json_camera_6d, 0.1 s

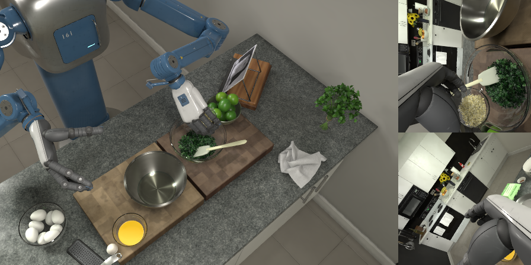R -310 70 1055, 98 17 13, -11 93 -34, 136, tips 21 -15 175, 30 148 177, 6 149 178, -18 150 173, -40 147 146. L 24 -57 1444, 56 24 79, -19 -89 41, 90, tips 22 -11 177, 29 -125 178, 6 -120 178, -18 -116 173, -39 -119 155. Camera 1390, 5 -55 -83
{"right": {"position": [-0.310, 0.070, 1.055], "rotation": [0.181, -0.322, -0.929, -0.114, 0.932, -0.345], "gripper": 0.136, "thumb": [0.021, -0.015, 0.175], "index": [0.030, 0.148, 0.177], "middle": [0.006, 0.149, 0.178], "ring": [-0.018, 0.150, 0.173], "little": [-0.040, 0.147, 0.146]}, "left": {"position": [0.024, -0.057, 1.444], "rotation": [-0.806, 0.380, 0.455, -0.192, -0.893, 0.406], "gripper": 0.090, "thumb": [0.022, -0.011, 0.177], "index": [0.029, -0.125, 0.178], "middle": [0.006, -0.120, 0.178], "ring": [-0.018, -0.116, 0.173], "little": [-0.039, -0.119, 0.155]}}

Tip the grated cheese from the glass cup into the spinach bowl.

{"right": {"position": [-0.310, 0.070, 1.055], "rotation": [0.181, -0.323, -0.929, -0.113, 0.931, -0.346], "gripper": 0.136, "thumb": [0.021, -0.015, 0.175], "index": [0.030, 0.148, 0.177], "middle": [0.006, 0.149, 0.178], "ring": [-0.018, 0.150, 0.173], "little": [-0.040, 0.147, 0.146]}, "left": {"position": [0.019, -0.056, 1.441], "rotation": [-0.728, 0.367, 0.579, -0.134, -0.904, 0.405], "gripper": 0.075, "thumb": [0.023, -0.029, 0.176], "index": [0.028, -0.112, 0.178], "middle": [0.006, -0.113, 0.177], "ring": [-0.018, -0.116, 0.172], "little": [-0.039, -0.119, 0.155]}}
